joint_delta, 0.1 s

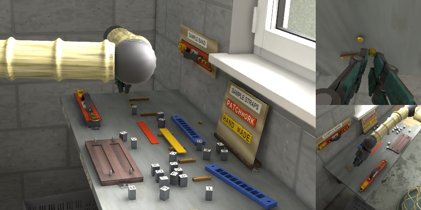R joints 90 27 86 107 -106 -60 33, 745 127 80, 31 39 -87, -78 62 0, 13. Torso joints 488. Camera 88 -1552 612, 41 86 -32, 91 -42 4

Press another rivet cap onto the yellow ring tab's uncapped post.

R510478487540476493570487
